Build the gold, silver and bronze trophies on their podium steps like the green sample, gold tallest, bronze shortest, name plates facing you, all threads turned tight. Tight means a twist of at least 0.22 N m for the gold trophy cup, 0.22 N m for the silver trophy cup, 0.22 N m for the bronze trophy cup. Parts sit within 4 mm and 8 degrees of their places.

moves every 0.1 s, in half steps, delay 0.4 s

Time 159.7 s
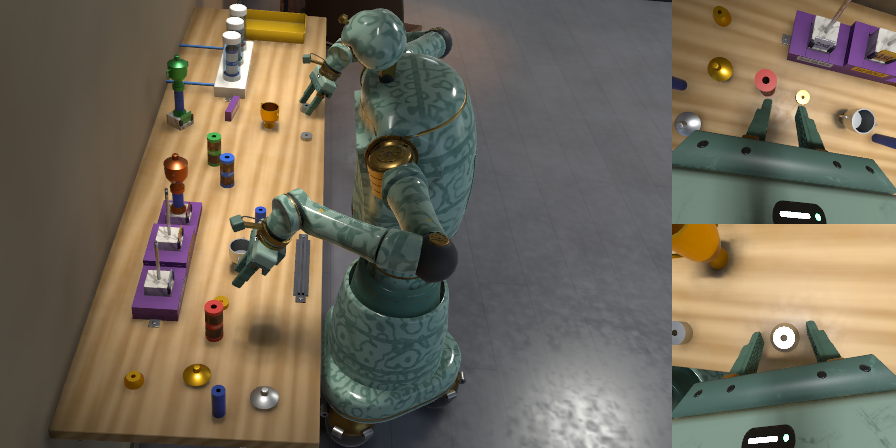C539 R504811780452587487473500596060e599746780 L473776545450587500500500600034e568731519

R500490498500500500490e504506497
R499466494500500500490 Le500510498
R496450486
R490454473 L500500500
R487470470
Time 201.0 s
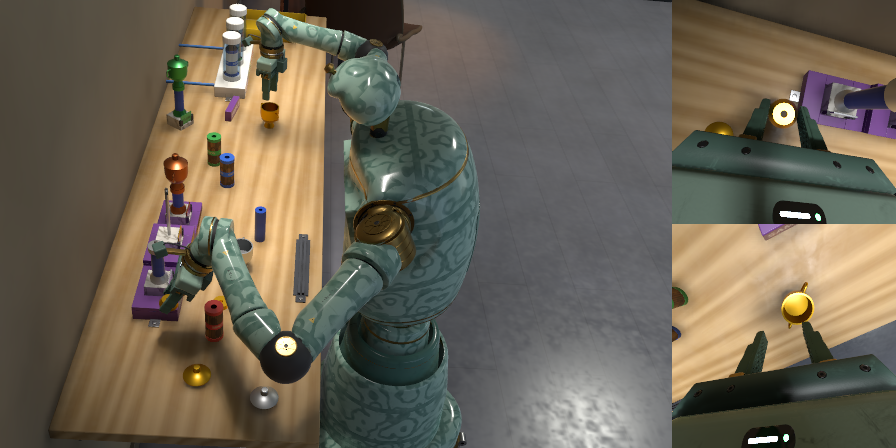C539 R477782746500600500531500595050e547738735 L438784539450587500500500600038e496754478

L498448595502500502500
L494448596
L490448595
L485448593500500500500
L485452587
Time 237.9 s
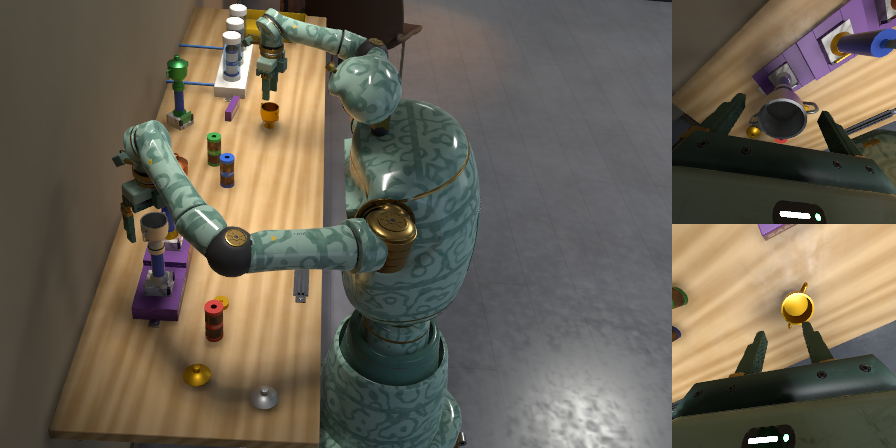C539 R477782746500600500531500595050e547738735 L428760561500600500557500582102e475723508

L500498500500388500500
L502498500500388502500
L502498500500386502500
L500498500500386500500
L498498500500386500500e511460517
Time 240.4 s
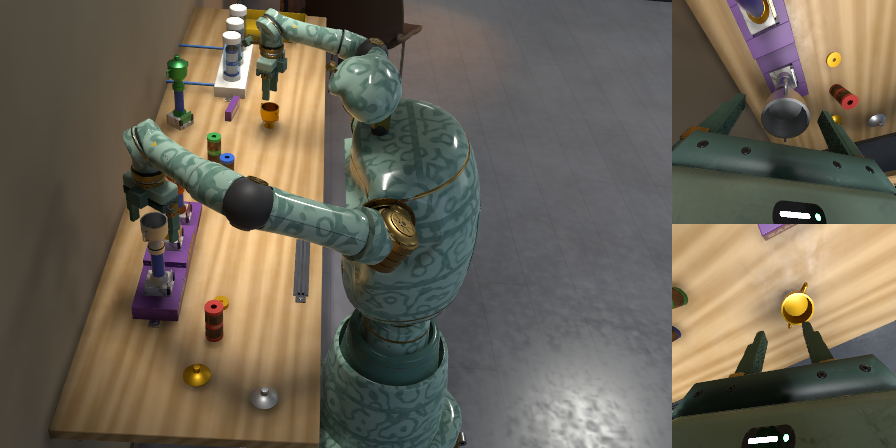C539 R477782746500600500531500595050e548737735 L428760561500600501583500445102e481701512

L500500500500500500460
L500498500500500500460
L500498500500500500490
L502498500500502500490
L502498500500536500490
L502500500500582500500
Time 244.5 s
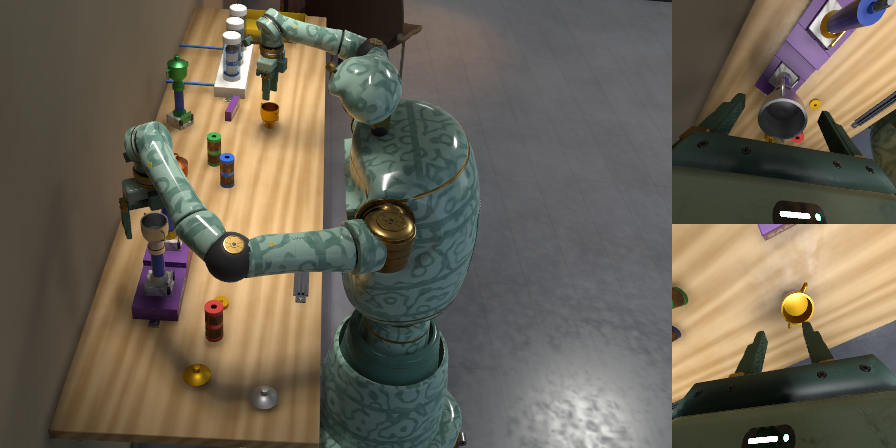C539 R477782746500600500531500595050e547738735 L428761560499600500590501544102e474730510

L502498500500392502500
L502498500500392502500
L502498500500392500500
L502498500500392500500
L500498502500392502500
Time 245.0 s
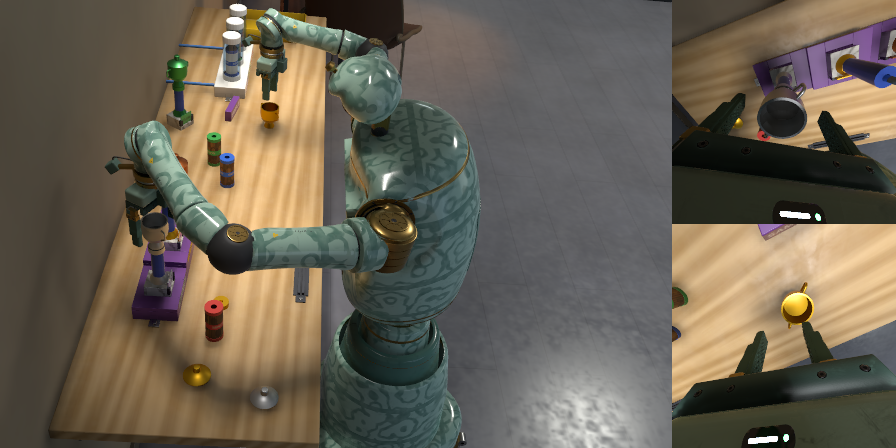C539 R477782746500600500531500595050e547738735 L429761561500600500530501595102e475722508

L500498502500392502500
Re500500502 L502498500500392500500e511460508
L500498500500392500500
L500498500500392502500
L500498500500392502500
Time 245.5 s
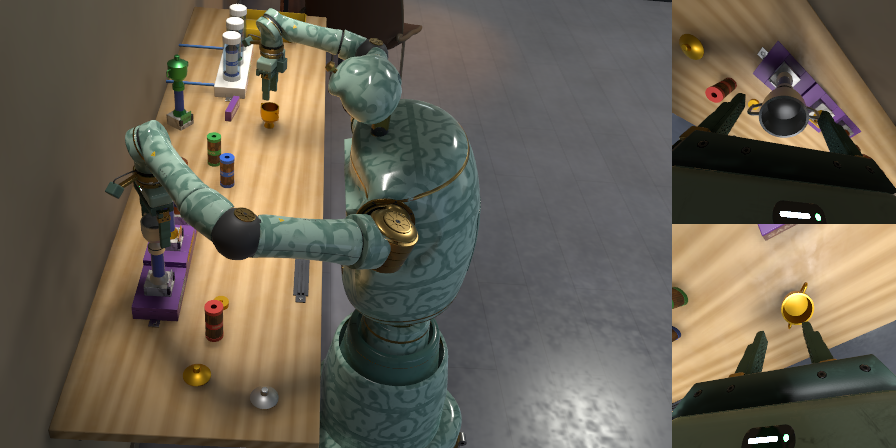C539 R477782746500600500531500595050e547738735 L429761561500600500433500574102e478712509

L500498500500394500500
L500498500500394500500
L500498500500392502500e503492504
L500498500500392502500e500500500
L500500498502392500500e500502498
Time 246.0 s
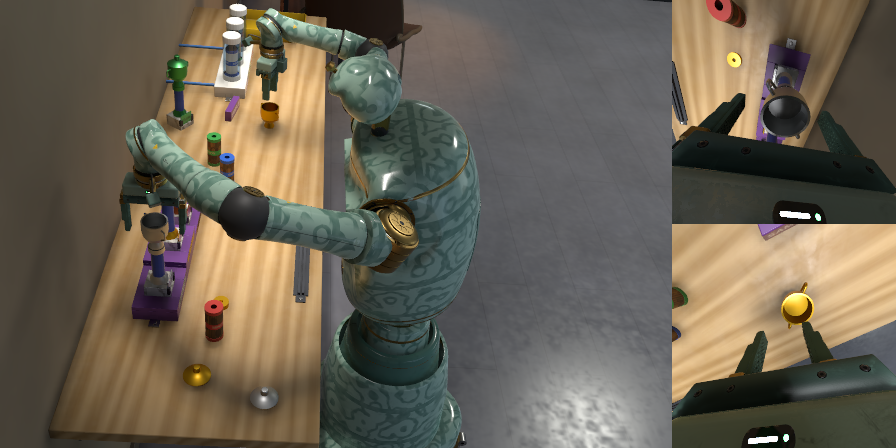C539 R477782746500600500531500595050e547738735 L429761561500600500402500479102e481703512

L500500500500392500500e500502500
L502500500500424500500
L502500500500470500500
hold
hold
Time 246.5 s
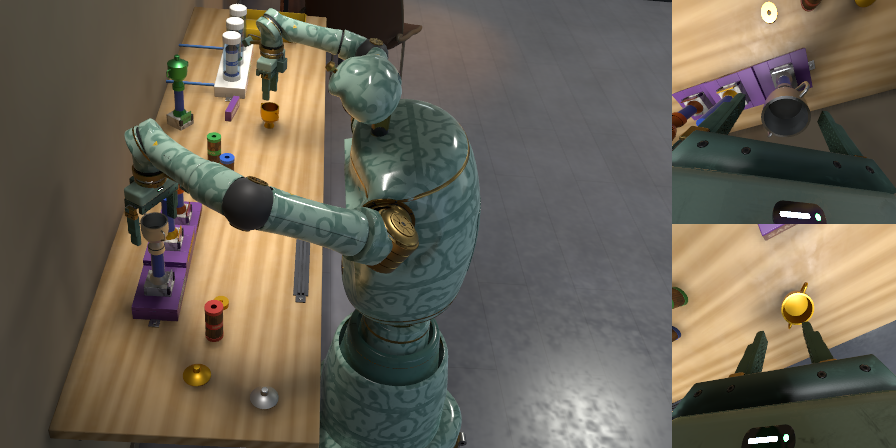C539 R477782746500600500531500595050e547738735 L428761561500600500468500405102e481701513

L500498500500500502460
L500498500500500500460
L502498500500500500460
L502500500500500500460
L502500500500500500490
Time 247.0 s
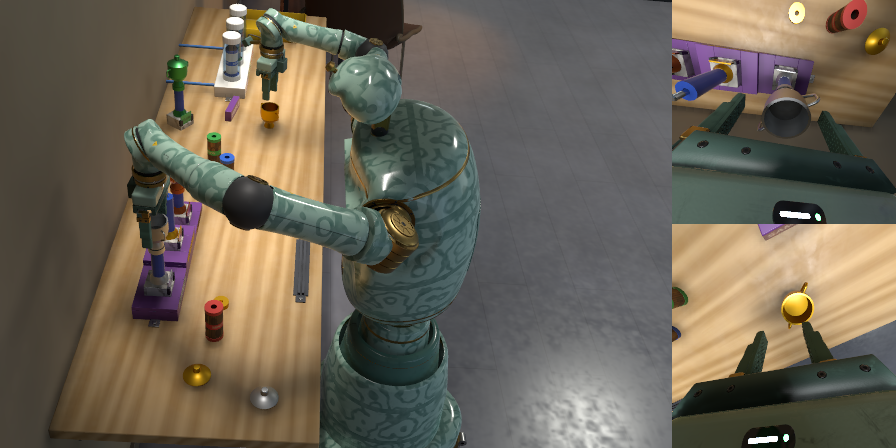C539 R477782746500600500531500595050e547738735 L428761561500600500492500400101e481701513

L502500500500500500490
L502500500500514500490
L502500500500556500500
L502500500500594500500
L502500500500606498500
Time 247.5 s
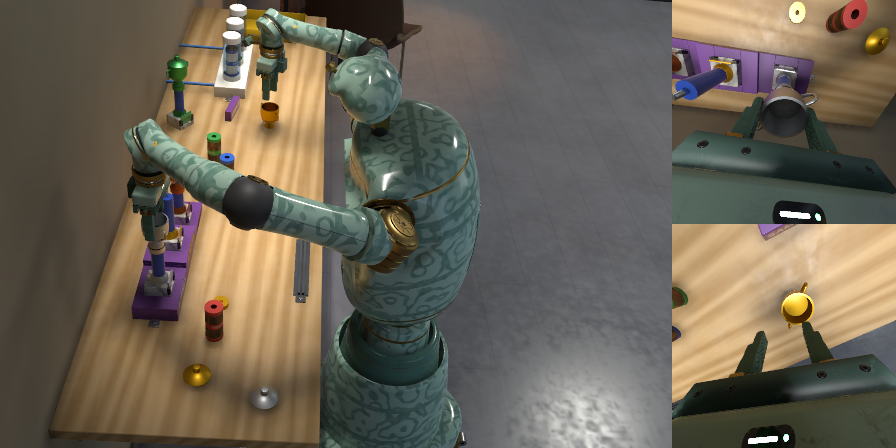C539 R477782746500600500531500595050e547738735 L428761561500600500492500400056e481701513

L502500500500608498500
L504500501500608500500
L504500499502608500500
L502502500502608498500
L502502500502608498500
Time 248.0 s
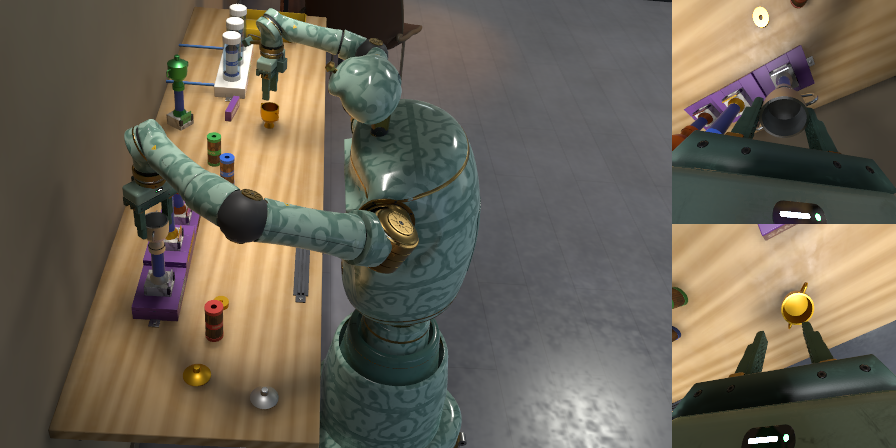C539 R477782746500600500531500595050e547738735 L428761561500600500422500437056e479709510

L504502501502608500500
L504502501502608500500
L504502501502608498500
L502502502500610498500
L502502500502608498500
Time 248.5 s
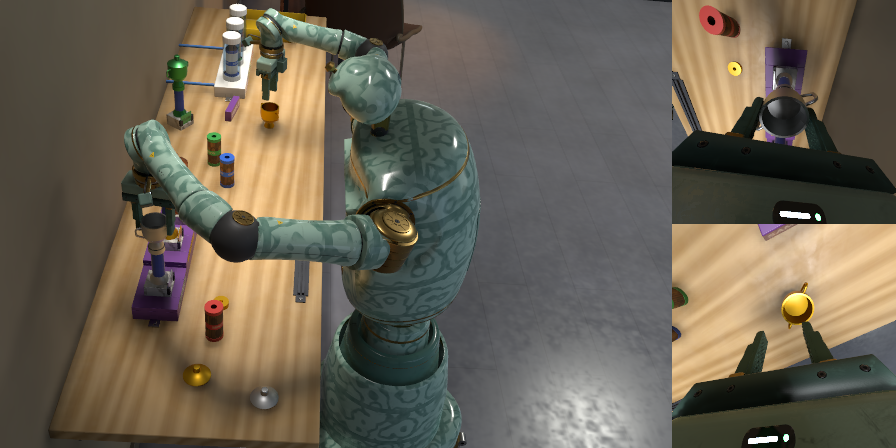C539 R477782746500600500531500595050e547738735 L429761561500600500403500526056e477717508

L502502500502608498500
L502502500502608498500
L502502500502608498500e497516505
L502502502502608500500e500504498
L500502502502608500500e500500500
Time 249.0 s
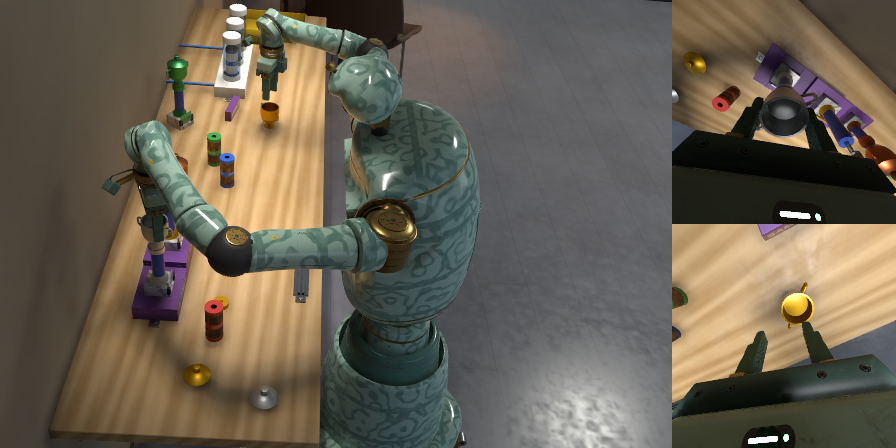C539 R477782746500600500531500595050e547738735 L429761560500600500484500599056e474728509

L500502502502610498500e500500500
L500502502502596498500e498504502
L502502502502554500500
hold
hold
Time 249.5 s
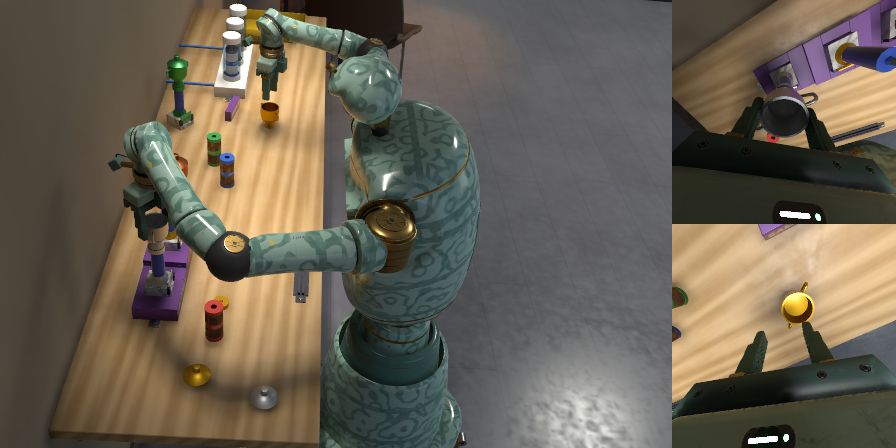C539 R477782746500600500531500595050e547738735 L428761560500600500577501564056e474730509

L500502502500500498540
L500502502500500498540
L502500502502498500531
hold
L502498500500498500500
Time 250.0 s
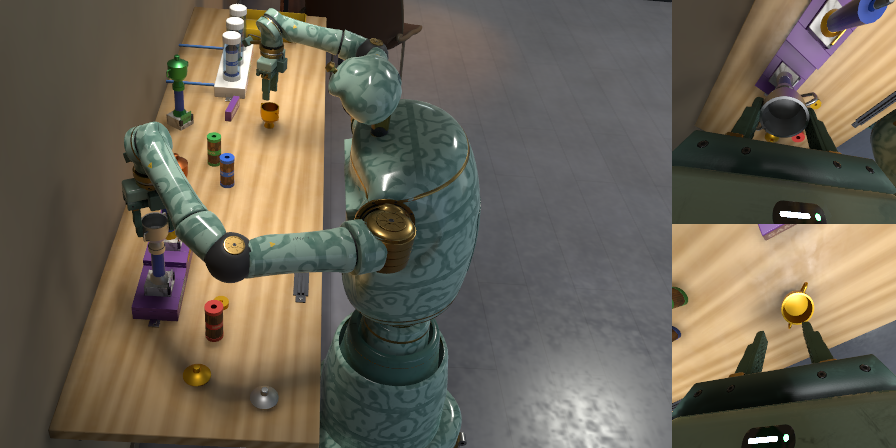C539 R477782746500600500531500595050e547738735 L429761560499600500590501543057e474730509

L500500500500466500500
L500500500500418500500
L502498500500392500500
L504496499500388502500
L502498500500388502500
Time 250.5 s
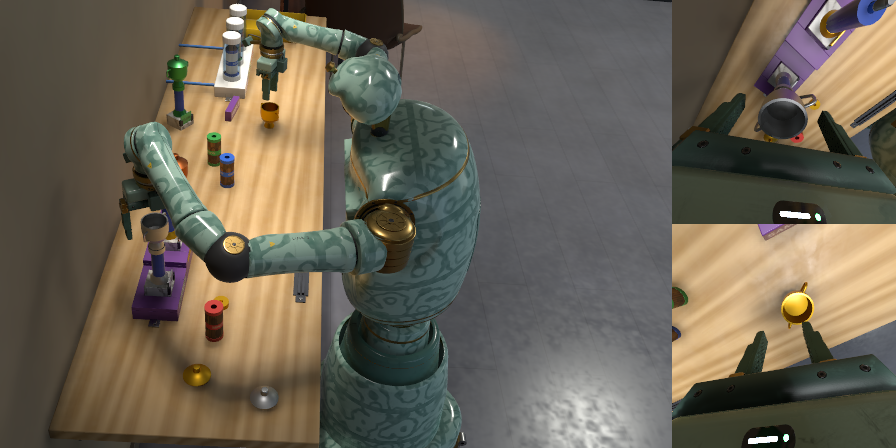C539 R477782746500600500531500595050e547738735 L429761561500600500585500553102e474730509

L502498500500386500500
L502498502500386500500
L500498502500388500500
L500498502500388500500
L500498500500388502500
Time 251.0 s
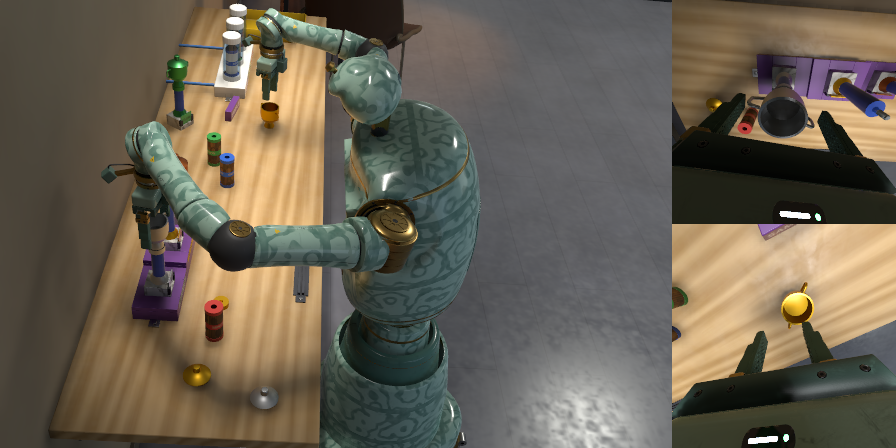C539 R477782746500600500531500595050e547738735 L429761561500600500506500600102e476722508

L500498500498388502500e514458510
L500498500500386500500
L500498502500386500500
L500498500500388500500
L500498500500388502500
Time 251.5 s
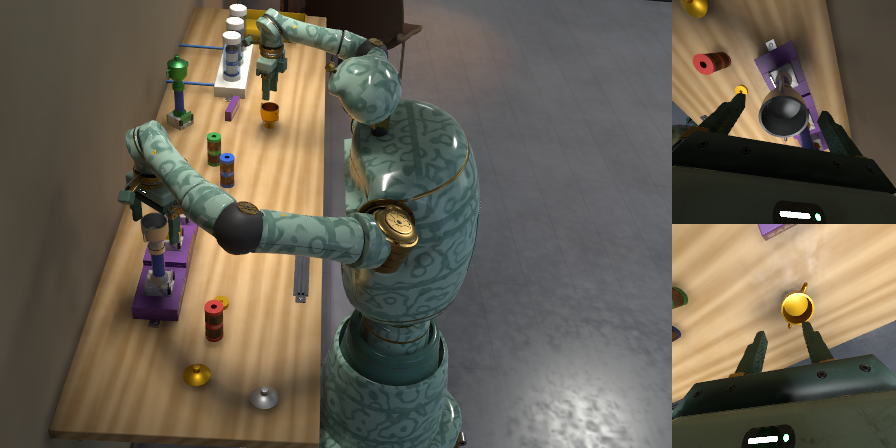C539 R477782746500600500531500595050e547738735 L429761561499600500409500542102e479709509

L500498500500386502500e507482507
L500498500500388500500e500502500
L500500498500388500500e500504498
L500500498500386502500e498502500
L500498500500386502500e500500500
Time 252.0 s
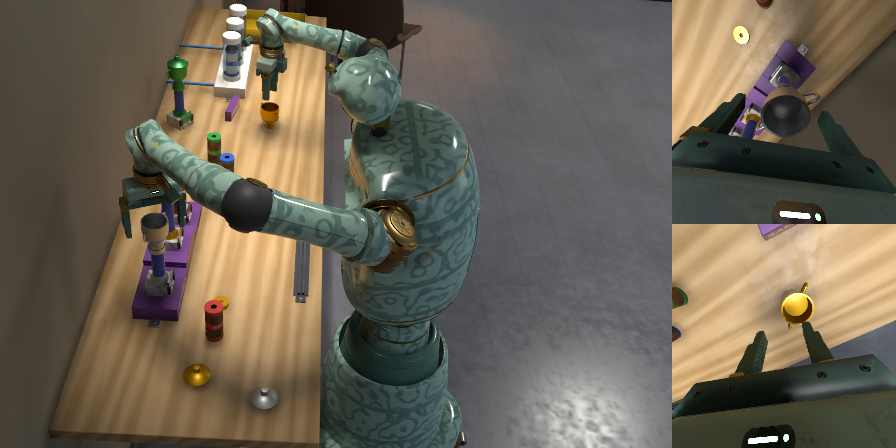C539 R477782746500600500531500595050e547738735 L429761561500600500421499438102e481701513

L500498498500388500500e500502500
L500498498502388500500e500502498
L502500498500386502500e502498498
L502500498500388502500e502498498
L502500500500422500500e499506496
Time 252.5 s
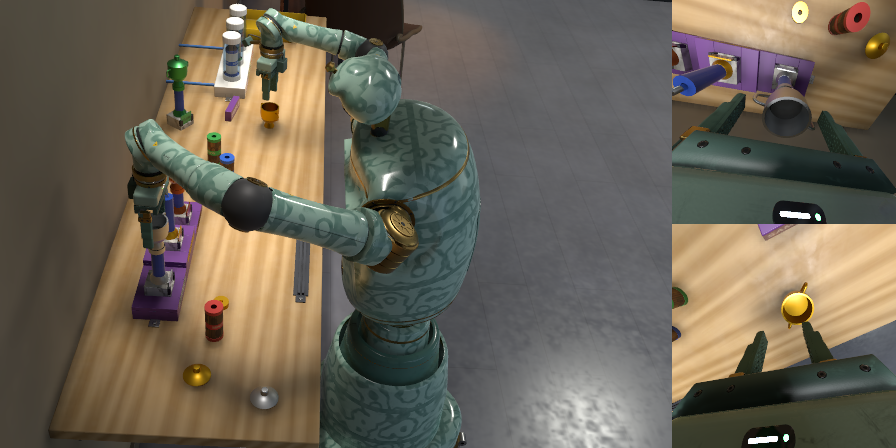C539 R477782746500600500531500595050e547738735 L428761561500600499518499402102e481702513

L502500500500468500500
hold
hold
hold
hold
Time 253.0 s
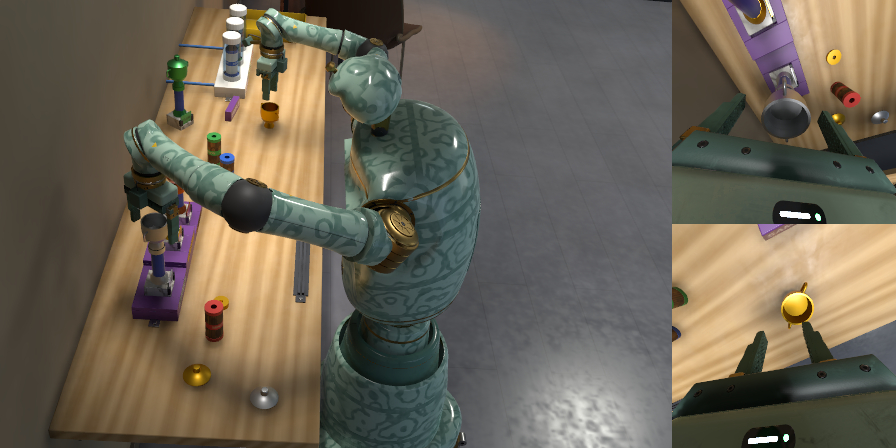C539 R477782746500600500531500595050e547738735 L428761561500600500583500444102e481702512

L500498498500500500460
L500498500500500500460
L502498500500500500460
L502498500500500500460
L502498500500500500490
L502498500500500500490
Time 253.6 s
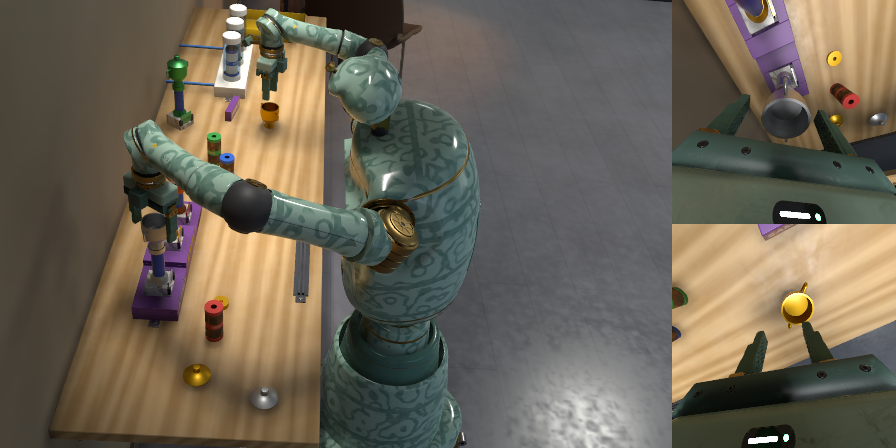C539 R477782746500600500531500595050e547738735 L428761561500600500583500444061e481702512

L500498500500514500490
L500500500500556498500
L502500502500596498500
L502500502500610498500
L502500502502612498500
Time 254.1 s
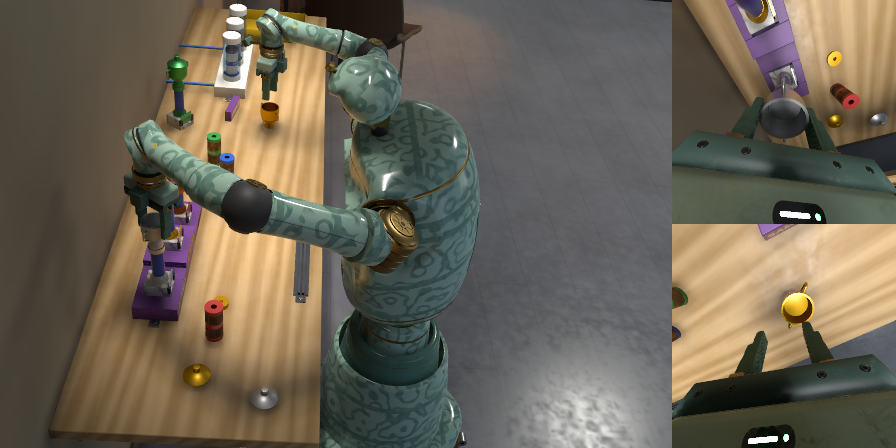C539 R477782746500600500531500595050e547738735 L428761561500600500580500440056e481703512

L502500500502612498500
L502500502500612498500
L502502502500610498500
L502502502500610500500
L504502499502612500500
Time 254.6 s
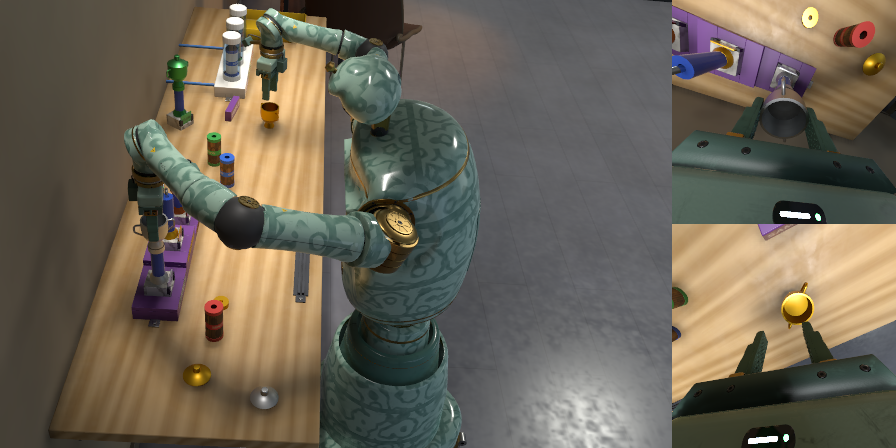C539 R477782746500600500531500595050e547738735 L428761561500600500492500400056e478712509

L502502500502612498500
L502502502500612498500
L504502501500612500500
L504502501502612500500
L502502500502610500500
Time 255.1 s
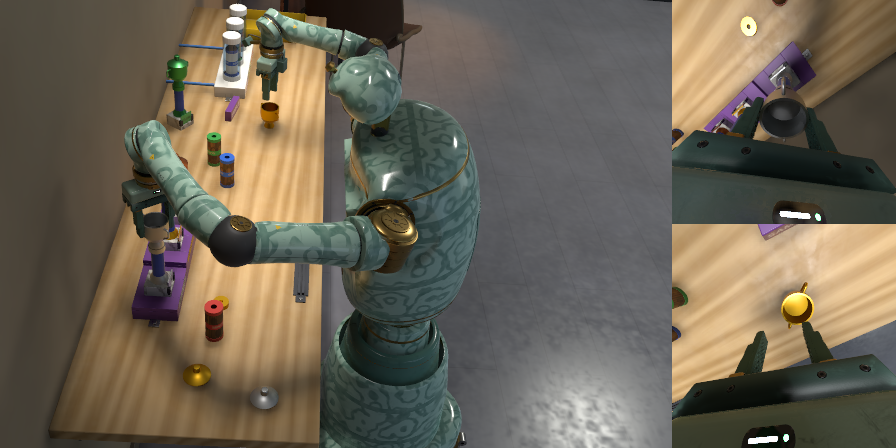C539 R477782746500600500531500595050e547738735 L428761561500600500409500459056e475721509

L502502500502610500500e496524503
L502502502502612500500e498514500
L502502502502612500500e500504498
L502502502502612500500e500502498
L502502502502612500500e500506500
